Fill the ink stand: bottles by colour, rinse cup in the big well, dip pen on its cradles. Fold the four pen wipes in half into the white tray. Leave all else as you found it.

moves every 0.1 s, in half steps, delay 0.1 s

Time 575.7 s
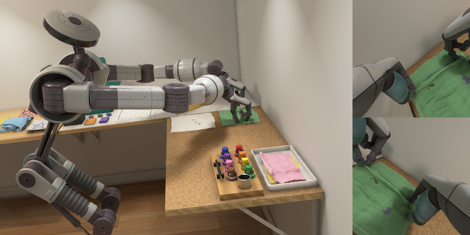C520 R572683712500600501599500511016t521531653i523582655m509554593e489608610 L574676765500600500401500513000t521458653i526441653m509444578e438620799

Ri501495500
Ri501495500
Ri501494500
Ri501493500
Rt501505499i501494498m500500499
Rt501509498i501491497m500500497
Rt501512498i502488496m500499496
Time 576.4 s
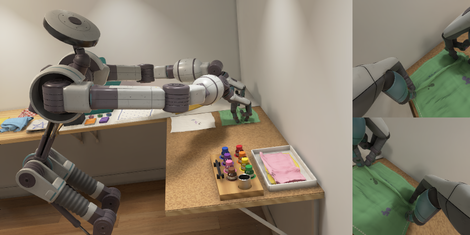C520 R572683712501600501599499511014t521532653i523580656m509554593e489608610 L574676765500600500401500513000t521458653i526441653m509444578e439620799

Rm500500496
Rm500500496
Ri500499500m500500496
Rm500500496
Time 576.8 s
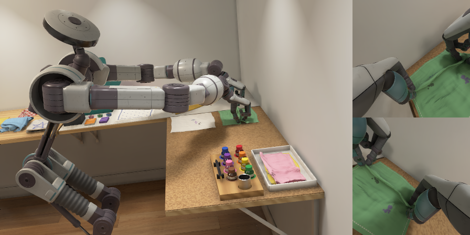C520 R571683712500600500599500512001t521539652i525568652m509554588e489608610 L574676765500600500401500513000t521458653i526441653m509444578e438620799

Ri500499501m500500496
R503508499t501506499i500498500m500500496
Rt501506499m500500496
Rt501507499i500498500
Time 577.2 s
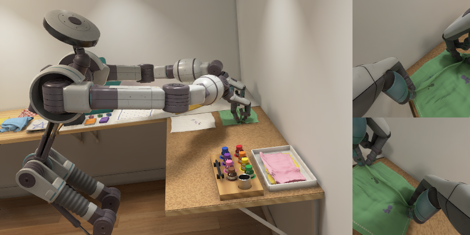C520 R571683712500600500599500512001t521539652i525568653m509554583e489608610 L574676765500600500401500513000t521458653i526441653m509444578e438620799

R503510499i500498500m500501497
Rt501507499
Rt501508498i500497499m500502498
Rt501508498
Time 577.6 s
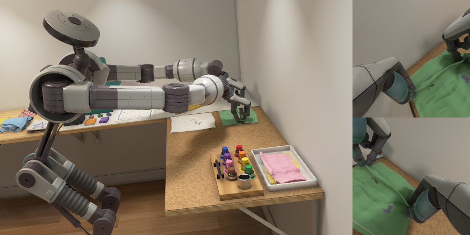C520 R571683712500600501599500512000t521540653i525565653m509555579e489608610 L574675765500600500401500513000t521458653i526441653m509444578e438620799

R504508500
Rt501508498i500499500
R503508499
hold
R503510499i500498500
hold
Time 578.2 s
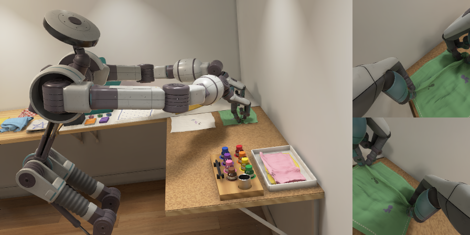C520 R571683712500600501599500511000t521543652i525564653m509556578e489608610 L574676765500600500401500513000t521458653i526441653m509444578e439620799

hold
R503508499t501507499i500497499
hold
Rt501508499
Rt501508498
Ri501496499
Rt501508498
hold
R503508499t501509498 L502500501
R503504499 L502496501
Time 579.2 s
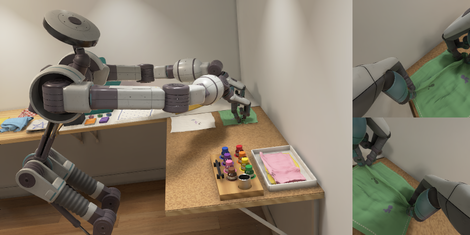C520 R571683713500600501599500511000t521543653i526564654m509556578e489608610 L574676765500600500401500513000t521458653i526441653m509444578e439620799

R503498499 L502494501
R503492499i500495499 L500492500
R500486500 L500488500
R498480499t501508498i501494498 L500482500
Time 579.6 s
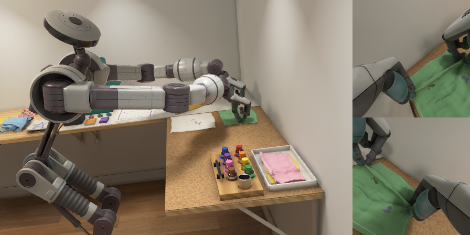C520 R572682712500600500599500511000t521545653i525565654m509556578e489608610 L574674765500600500401500513000t521458653i526441653m509444578e439620799

R498476499t501509498i501493498 L500480500
R501474498 L500480500
R502472501 L500478500
R500468500t501510497i501492497 L500474500
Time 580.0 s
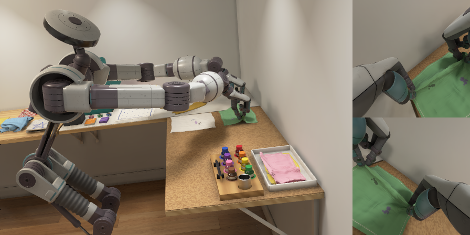C520 R572677712500600500599500511000t521545653i525565655m509556578e489606609 L574670765500600500401500513000t521458653i526441653m509444578e439619799

R499464502e503476497 L500470500
R500462500e503474497 L500468500
R500460500e503474497 L500468500
R500460500 L500468500
